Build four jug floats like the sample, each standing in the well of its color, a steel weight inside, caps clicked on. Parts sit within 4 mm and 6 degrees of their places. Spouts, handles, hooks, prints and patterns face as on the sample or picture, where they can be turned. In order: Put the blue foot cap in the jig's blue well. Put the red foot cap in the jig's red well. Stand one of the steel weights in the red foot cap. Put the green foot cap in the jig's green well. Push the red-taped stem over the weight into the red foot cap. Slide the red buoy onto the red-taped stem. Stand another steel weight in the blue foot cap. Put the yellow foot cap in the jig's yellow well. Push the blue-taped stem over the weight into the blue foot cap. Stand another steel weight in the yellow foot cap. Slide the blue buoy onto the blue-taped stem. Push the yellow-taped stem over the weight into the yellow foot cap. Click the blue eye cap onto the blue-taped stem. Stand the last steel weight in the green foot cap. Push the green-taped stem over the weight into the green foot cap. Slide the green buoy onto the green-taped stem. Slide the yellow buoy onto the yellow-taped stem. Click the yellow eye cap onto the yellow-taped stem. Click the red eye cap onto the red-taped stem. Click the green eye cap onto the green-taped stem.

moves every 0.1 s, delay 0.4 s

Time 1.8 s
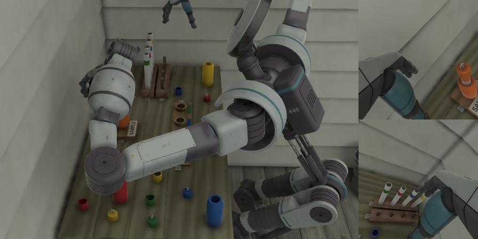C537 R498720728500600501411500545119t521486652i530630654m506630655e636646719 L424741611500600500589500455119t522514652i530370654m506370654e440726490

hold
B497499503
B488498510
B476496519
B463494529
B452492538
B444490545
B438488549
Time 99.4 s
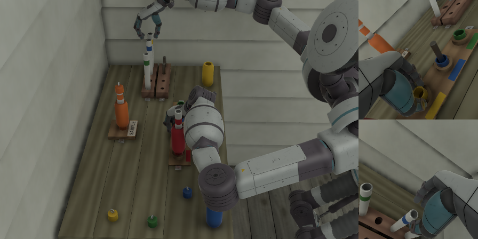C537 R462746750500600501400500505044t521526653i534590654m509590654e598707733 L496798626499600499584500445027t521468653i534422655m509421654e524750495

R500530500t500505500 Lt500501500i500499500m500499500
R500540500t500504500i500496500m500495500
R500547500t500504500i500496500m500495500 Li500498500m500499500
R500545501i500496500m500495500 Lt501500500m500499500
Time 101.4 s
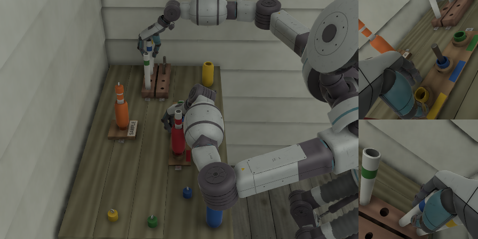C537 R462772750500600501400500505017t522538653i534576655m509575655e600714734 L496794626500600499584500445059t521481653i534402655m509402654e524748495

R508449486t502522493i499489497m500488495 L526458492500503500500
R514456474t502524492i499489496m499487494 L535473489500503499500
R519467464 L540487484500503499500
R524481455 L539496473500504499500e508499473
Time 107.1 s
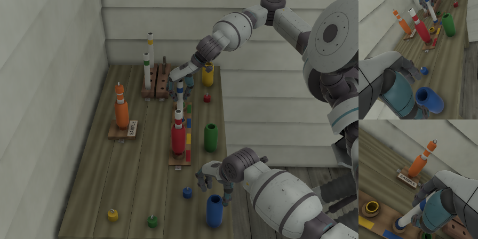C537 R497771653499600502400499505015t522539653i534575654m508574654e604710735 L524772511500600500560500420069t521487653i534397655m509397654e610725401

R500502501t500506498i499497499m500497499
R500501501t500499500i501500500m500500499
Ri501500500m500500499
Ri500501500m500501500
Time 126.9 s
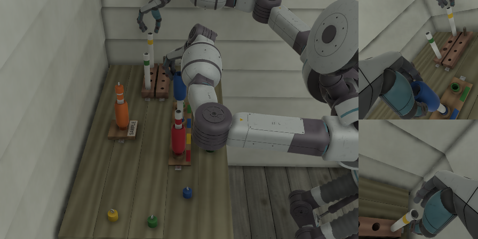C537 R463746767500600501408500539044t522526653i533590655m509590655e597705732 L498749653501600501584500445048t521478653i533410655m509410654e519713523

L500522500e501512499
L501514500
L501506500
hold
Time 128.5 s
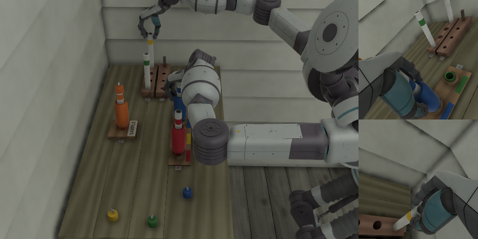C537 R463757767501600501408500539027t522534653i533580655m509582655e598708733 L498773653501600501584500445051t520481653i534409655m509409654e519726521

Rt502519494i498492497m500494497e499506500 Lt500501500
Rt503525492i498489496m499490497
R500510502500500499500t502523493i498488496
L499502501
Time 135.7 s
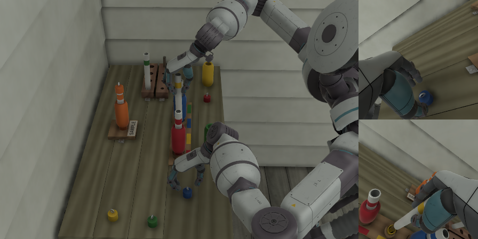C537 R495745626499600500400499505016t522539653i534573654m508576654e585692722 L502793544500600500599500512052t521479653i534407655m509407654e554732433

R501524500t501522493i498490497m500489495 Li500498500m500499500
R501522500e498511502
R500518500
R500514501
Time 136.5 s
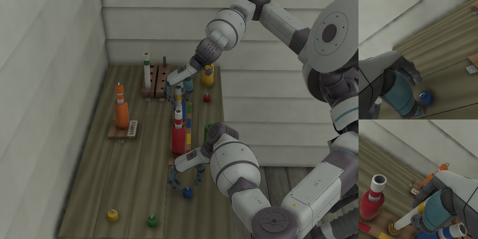C537 R495760626499600500400499505016t522539653i534573655m509576654e584697723 L502793544500600500599500512047t521476653i534408655m509408654e554732433

R501515498
R500513500
R500512500e498509501
R500512501e498508500
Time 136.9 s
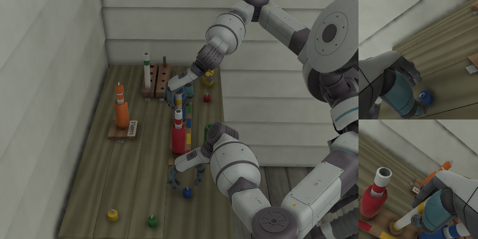C537 R495765625498600503400497505016t522539653i534573655m509576654e582698722 L502793544500600500599500512047t521476653i534408655m509408654e554732433

R500512501t502522493i498489496m499490497
hold
hold
hold
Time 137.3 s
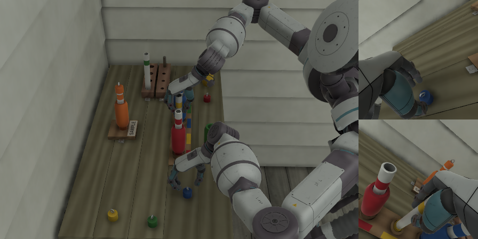C537 R496768624496600504400496505015t522539652i534573655m509576653e581700722 L503793544500600500599500512047t521476653i534408655m509408654e554732433

hold
L498501501
L497502501
hold
L498501500
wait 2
R499506501t501511497i499495498m500495498 L499505500t500497500i500503500m500503500
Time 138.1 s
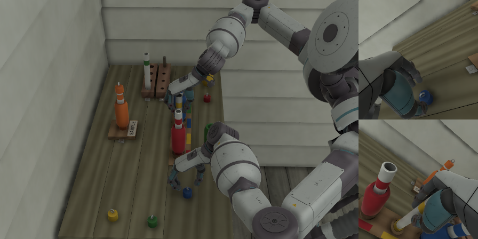C537 R496768624496600504400496505015t521539652i534573654m508576654e581700722 L502793544500600500599500512047t521476653i534408655m509408654e554732434

R499501501t501500500i500499500m500499500 L499510500t500495500i500505500m500504500
R499501501t500499500i500501500m500501500 L500517500i500505500m500504500
R500501501500500499500 L500520500t500496500i500505500m500504500e499506503
Rt500500499i500501500m500501500 L500519500t500496500i500505500m500504500
Ri500501500m500501500 L500515500i500505500m500504500
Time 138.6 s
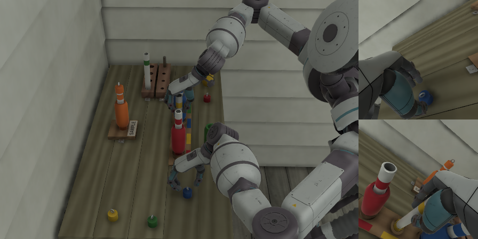C537 R496768625497600504400496505016t521538653i534573654m508576654e581700722 L502794544500600500599500512045t521475653i534410655m509409654e554732434

Rt500496500i500505500m500505500 L500509500t500496500i500505500m500504500
Rt500491501i500514500m500511501 Lt500496500i500505500m500504500
Ri499515500m501511501 Lt499500500i500502500m500504500
Rt500496501i500508500m501505501 Lt500501500i500499500m500504500
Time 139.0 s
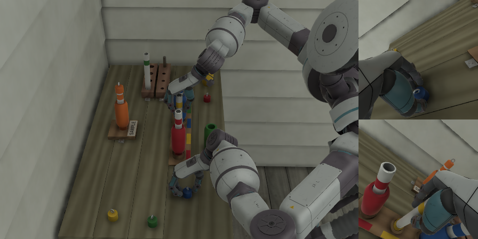C537 R496768625497600504400497505020t521536652i534575655m508578654e581699722 L502801544500600500599500512033t522469653i534416655m509415654e554735434

Ri500501500 Lt500498500i500502500m500499500
Lt501488498i499506499m500503499
Rm500499500 Lt502480495i499510497m500506497
Lt502481495m499508497
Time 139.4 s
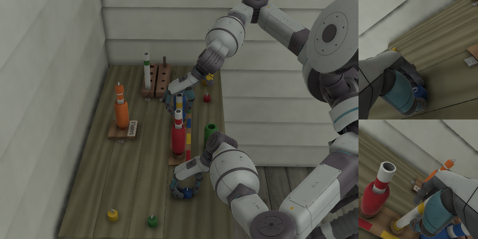C537 R496768625498600504400497505040t521528653i534588654m509588655e581700722 L502803544500600500599500512029t521468653i534420655m509419654e554736434

R500501500 L501500500t502482495i499511497m499509497
hold
hold
Lt503482495
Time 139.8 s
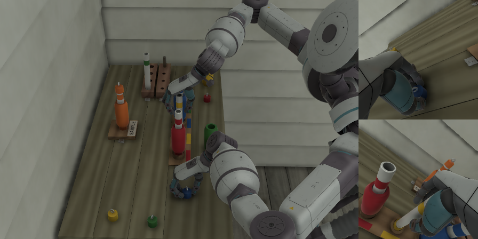C537 R496768625498600504400497505039t521528654i534588654m509588655e581700722 L502803544500600500599500512025t521465653i534421655m509419654e554736434

hold
Lt503481495i498511497
R500497500 L500497500t503480495m500509497
R500492500 L500492500t503479494i498512496
R500481500 L501482504
R500468500 L503472510499501500500m500510496e491486506
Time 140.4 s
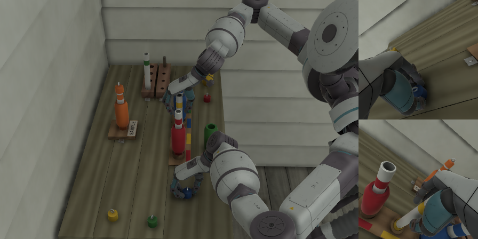C537 R496768625498600504400497505039t521528654i534587654m509587655e581700722 L502803544500600500599500512024t521465653i534421655m509420654e554736434

R500457500 L505462518499502500500t504477493i497513496e485481513
R500451500e505483499 L507455524500502500500t504476493m499511496e482478517
R500453505e508485501 L508452527500502500500e481478518
R499460513500501500500e512489504 L508452528500502500500t504475493i498514496e480477522
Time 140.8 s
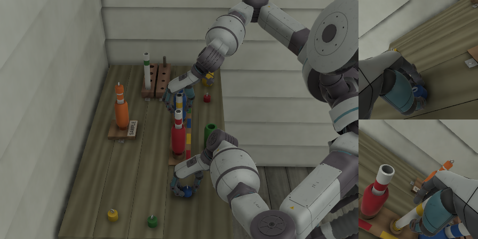C537 R495765625498600504400497505039t521528654i534587654m509587655e581698722 L502800545500600500599500512024t521465653i534421655m509420654e554735434

R496470527e519496510 L507453529500503499500t504474492e480476524
R494480542500502500500e526504517 L507452530500503499500e480475525
R492488553499503500500e531511520 L507452531500503500500e481474527
R492494557499503500500e531515520 L508453533500503500500e480473531
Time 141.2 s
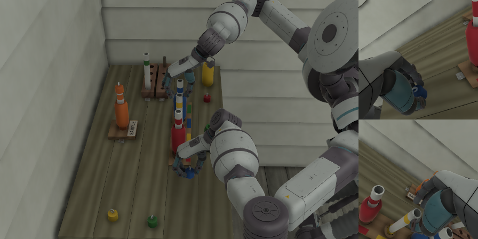C537 R495746625498600504400497505039t521529654i534587654m509587655e584691722 L505782553500600500600500510024t521465653i533421655m509420654e547727440

R492498558500503500500e530516518 L507457535500504500500e481474533
R492499557500504500500e528515516 L506458537500504500500e481474535
R492500557500504500500e527513514 L505462540500503500500e481472539
R492500557500504500500e524514512 L504466544500503500500e486459541
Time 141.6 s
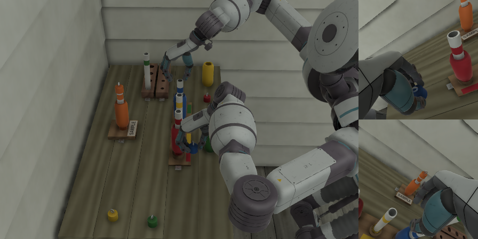C537 R494736641498600503400497508039t521529654i534587654m509587655e594692727 L509762565500600500600500506024t521465653i534421655m509420654e539716450

R492500558500504500500 L502474549500504500500e487462545
R492500558500505500500 L500482552500504500500e486475547
R491501558500505500500 L497491554500503500500e484489551
R491501557500504500500 L493496555501503500500e486493551
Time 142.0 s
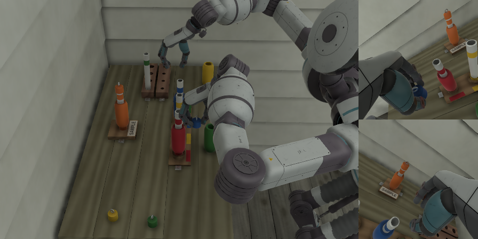C537 R491736665498600503401498513039t521529654i534587654m509587655e606698734 L512745580500600500600500501024t521465653i534421655m509420654e532705465

R491503557500504500500 L490499555501503500500
R492507556500505500500 L489501555501503501500
R493512556500505501500 L486501554501503501500e492501550
R492517554500505501500 L482501554501503501500e495498547
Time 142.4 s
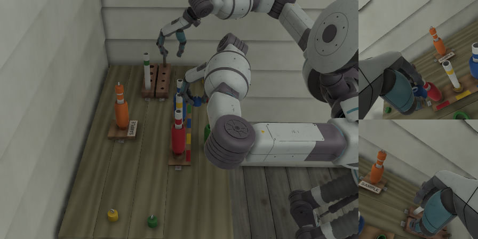C537 R489736689499600502402499519039t521529654i534587654m509587655e614704738 L513737601500600500600500496024t521465653i534421655m509420654e527694485

R492522553500504500500 L480501552500503501500
R492525551501504500500 L479501550501503501500
R493531549501504500500 L481503543501502501500
R493533546500504501500 L483504536e501502531
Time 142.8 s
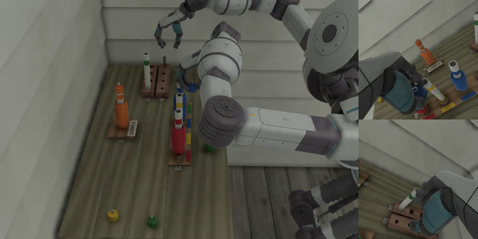C537 R486739712500600502403499525039t521529654i534587654m509587655e620707739 L509737624500600500600500492024t521465653i534421655m509420654e523693507

R494535545500504501500 L488506526501501501500
R494537544500504500500e498511501 L492507515
R494537542500504500500 L496506506
R494538540 L498503501
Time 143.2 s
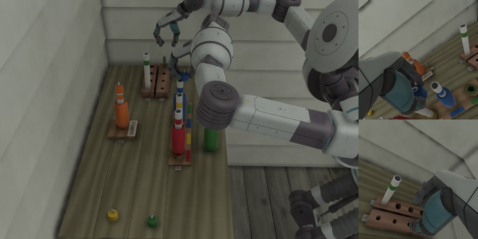C537 R484749734500600502405500531039t521529654i534587654m509587655e622709740 L502737645500600499599500488024t521465653i534421655m509420654e523693526

R494534535501502501500
R496530529501502501500
R497523520
R498517512500501500500
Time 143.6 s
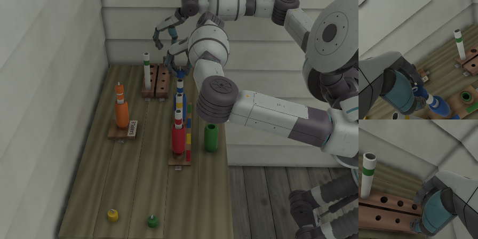C537 R482764752501600501407501536039t521529654i534587654m509587655e621713740 L499740653500600500599500487024t521465653i534421655m509420654e523694533

R498510505500501500500
hold
R500500500
L500500500
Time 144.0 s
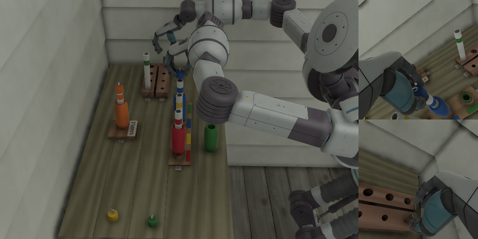C537 R481776765500600501408500538039t521529654i534587654m509587655e618714740 L498740653499600500599501487024t521465653i534421655m509420654e523694533

hold
Rt500504500i500497500m500496500 L500502500
R500501500t500506500i500495500m500494500 L500505500
L500508500501501500500
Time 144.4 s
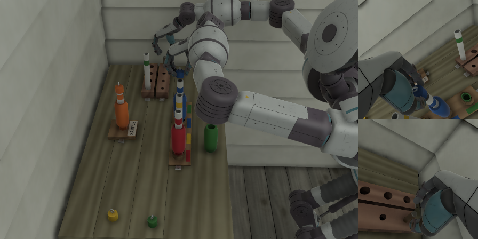C537 R480779767501600501408500539039t521529654i534587654m509587655e617715739 L498740653499600500599501487024t521465653i534421655m509420654e523694533

R500501500t500503499i500499500m500498499 L501510500
Rt501510497i499496499m500495498 L501510500
Rt500501500i500499500m500499500 L500507500
Rt500505499i500497499m500497499 L499505500
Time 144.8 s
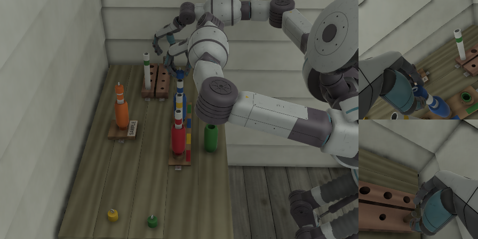C537 R480779767500600501408500539033t521532654i534585655m509584655e617715740 L498741653499600500599501487024t521465653i534421655m509420654e523695533

Rt501509498i500495499m500496499 L500506500i497515495
Rt500497501i500500501m500502501 L500510500
Ri500502501 L500512500
Rm500504501 L500513500
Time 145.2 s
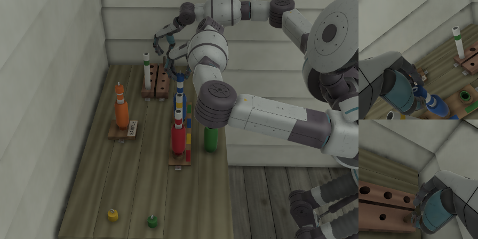C537 R480779767500600501408500539021t522539652i533581654m509579654e617715739 L498744653499600501599501486024t521465653i534421655m509420654e522698532

L500513500e499504498
L500512500
L500512500
L500514500
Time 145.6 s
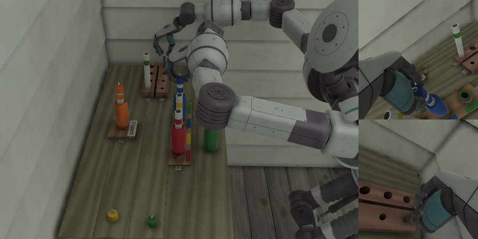C537 R480779767500600501408500539022t522538653i534580655m509580654e617715740 L498748653499600501599501486024t521465653i533421655m508420654e522700532

L499517500t503474492i499514496
L499518500
hold
hold
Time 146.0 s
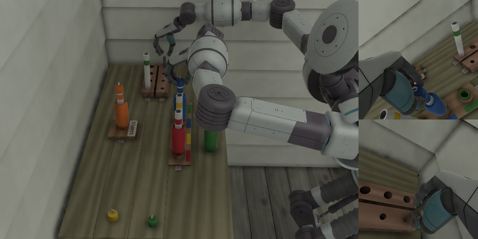C537 R481779766500600501408500539026t522535653i534581655m509581654e617716740 L499751653499600502599502486024t521465653i533421655m508421654e522701532

hold
hold
R497504501
R496504502
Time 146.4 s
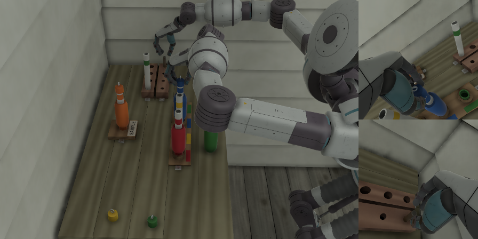C537 R481779766500600501408500539026t522535653i534581655m509581654e617716740 L499751653498600502599502486023t521465653i534421655m508421653e521701532

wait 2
L499516501
hold
R498505501t500505500i500497500m500497500 L499512501t501487497i499507498m500505498
R498510500t500506500i500495500m500495500 L499505500t501500500i500501500m500501500
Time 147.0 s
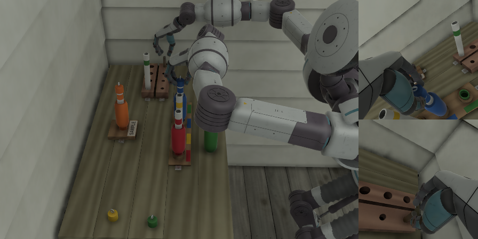C537 R480779767500600501408500539026t522535653i534581655m509581654e617716739 L499751653498600502599502487023t521465653i534421655m508421654e521701532

R499516500t500506500m500495500 L499501500t500501500i500499500m500499500
R499522500t500505500i500495500m500495500
R500523500t500505500i500495500m500495500 Lt500499500i500499500m500499500
R500519500t500505500i500495500m500495500 Lt500500499i500499500m500499500
R500512500t500505500i500495500m500495500 Lt500504500i500495500m500495500
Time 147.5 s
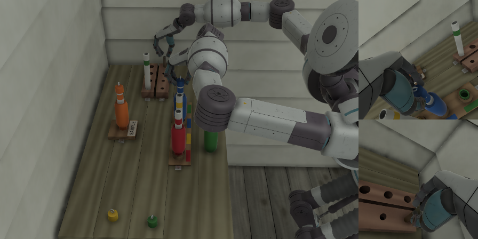C537 R480781767500600501408500539018t522540653i534578655m509578654e617716739 L498751653499600502599501486026t521467653i535421655m509420654e522701532

R500507500t500502499i500499500m500499500 Lt500509500i499488499m500490500
Rt500507497i499498499m500498499 Lt500509500m500489500
Rt501512496i499496498m500497498 L499500501t500505500i499494500m500495501
Rt501514496i499495498m499495498
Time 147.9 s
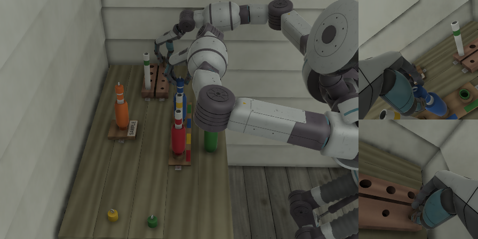C537 R480789767500600501408500539008t522544654i534572655m509572655e616717739 L498751653499600501599501486029t521468653i535419655m509418654e522701532

hold
Lt501499500i500501500
Rt501512496m500496498
hold
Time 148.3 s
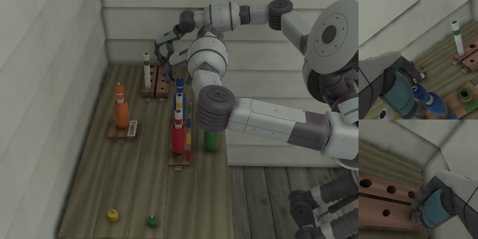C537 R480789766500600501408500539006t522545653i534571654m509571654e616717739 L498751653499600501599501486048t521476653i534408654m509408654e521701532

L499502501
hold
L499501501
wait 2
R500499501e499493499 L499495501t500502500i500498500m500498500e501493500
R500492501 L499488501t500506500i500494500m500494500e501490499
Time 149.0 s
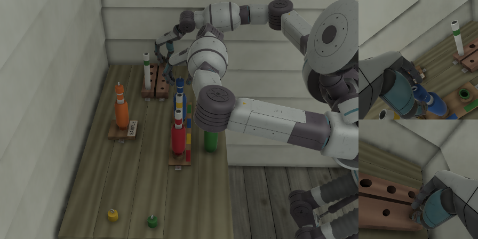C537 R480789766500600501408500539005t521546653i534571654m509571654e616717739 L498751653499600501599501486046t522475653i533409655m509409655e521702532

R499478500 L500475500t500509500i500491500m500491500e503485499
R501468499 L502467498t500510500i500491500m500491500e503485498
R501460493500499500500 L504459494500501500500e504479495
R505463485 L509463488500502500500e503482488
R508471470500498500500 L517475477500503500500e502486476
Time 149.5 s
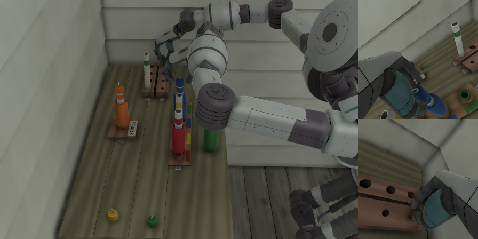C537 R480788767500600501408500539005t521546653i534572654m509571654e616715739 L498748653499600501599501486050t521477653i534406655m509406655e522699532

R511482458500498500500 L523487467500504500500e501491467
R513492450500497500500 L529497460499505500500
R512495447500497500500 L531498458499505499500
R514499446500497499500 L531506459499505499500
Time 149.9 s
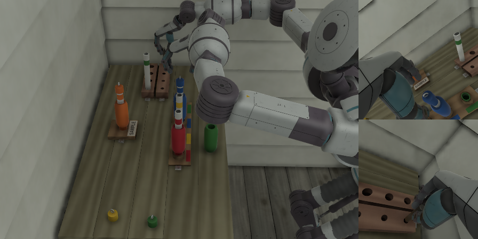C537 R481775764500600501408500538005t521546653i534572654m509572654e618713740 L500734651499600501599501485068t521487653i534398655m509398655e523692530

R514500446499496499500 L528514463499506499500e502507462
R513500446499496500500 L524528467499506499500
R513501446499496500500 L521540471499506498500
R513503446499496499500 L518549475499506498500
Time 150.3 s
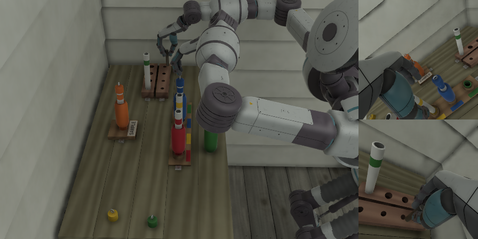C537 R485770745500600502406499535005t521546653i534572654m509572654e625713741 L510731635499600501598502479069t521487653i534398655m509398655e523690514

R513504446499497499500 L516551479499506499500e500528475
R513506446499497499500e495501499 L514551481499505499500e501527477
R514507447499497500500e493501498 L513548483500504499500e502526481
R513510450499497500500e490500498 L510542486500503500500
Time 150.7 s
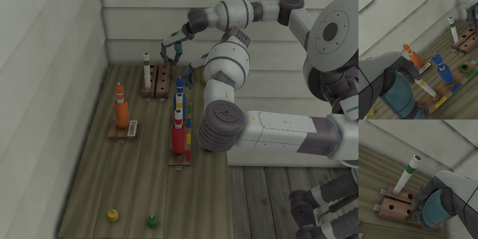C537 R490770722499600502405499530005t521546653i534572654m509572654e628713741 L520741621499600501596501470069t521487653i534398655m509398655e523696499

R512511453500497500500e488497497 L508534490500503500500
R510513460t502511497i499494498e487497497 L505524494
R508512469499498499500e488499497 L502514497
R505510481 L501507499
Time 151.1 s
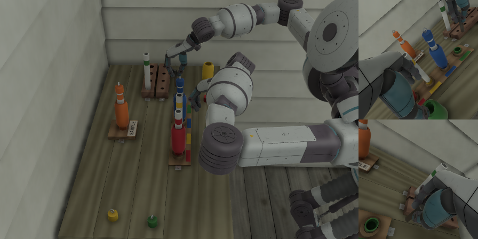C537 R495772700499600501403499526005t521546653i534572654m509572654e626714741 L526761613500600500593500463069t521487653i534398655m509398655e523708490

R503509491
R501505496
hold
hold
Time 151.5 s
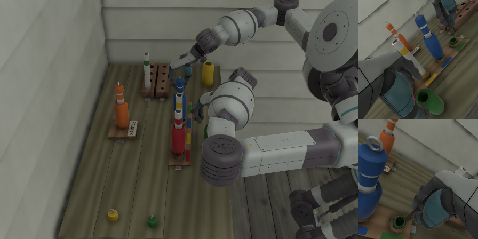C537 R498777683499600501403499523005t522546653i534572654m509571654e621713740 L528772610500600500592500461069t521487653i534398655m509398655e523714486

hold
hold
hold
R501499500
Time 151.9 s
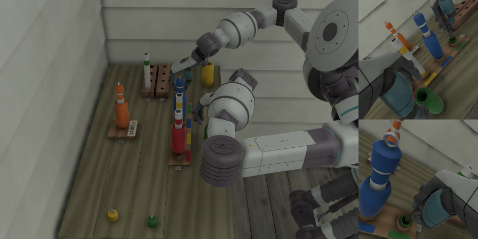C537 R499779680500600500402500522005t522546653i534572654m509571654e620713740 L529773610500600500592500461069t521487653i534398655m509398655e523715486

R502497500 L500499499
hold
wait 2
R499501500
R499502500
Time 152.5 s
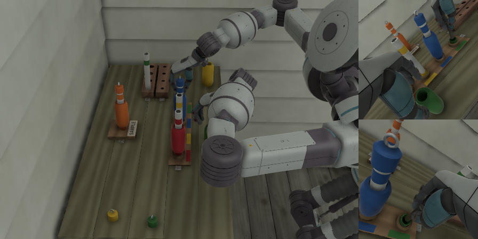C537 R499779680500600500402500522005t522546653i534572654m509571654e620713740 L529772610500600500592500461069t521487653i534398655m509398655e523715486

R499508500
R500513501
R500517501
R500516501
R500513500
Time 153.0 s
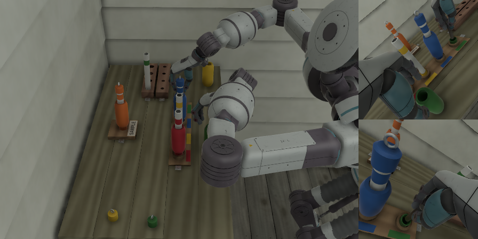C537 R499779680500600500402500522005t522546653i534572654m509571654e620713740 L529772609500600500592500461069t521487653i534398655m509398655e523715486

R500509499
R500505500
R500502500
hold
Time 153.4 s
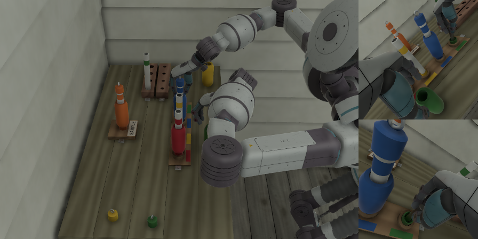C537 R499785680500600500402500522005t522546653i534572654m509571654e620714740 L529772610500600500592500461069t521487653i534398655m509398655e523715486

hold
R500501500t500505498i499497499m500498499
Rt500499500i500499500m500500501 L500500500
Ri500501500m500501500
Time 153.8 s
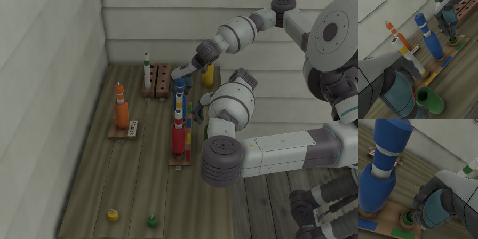C537 R499788680500600500402500522005t522546653i534572654m509571654e619714740 L529772609500600500592500461069t521487653i534398655m509398655e523714486

R500500500
Rt501500500i500502500m500502500
R500500500t500499500m500502500
R500494500t500495500i500505500m500506500
R500487500t500490500i500510500m500510500
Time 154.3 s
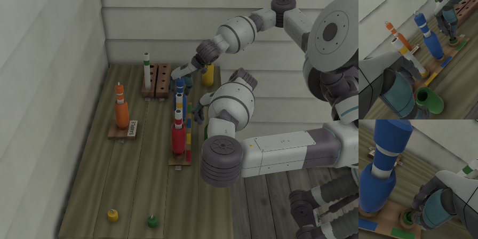C537 R499787680500600500402500522008t522544653i534573655m509572654e619714740 L529772609500600500592500461069t521487653i534398655m509398655e523715486

R500477500t500488500i499513500m500513500
R499470499t500488500i500511500m500511500
R490470495500499500500t500490500i500508500m500508500
R480475492i500503500m500503500e480491494
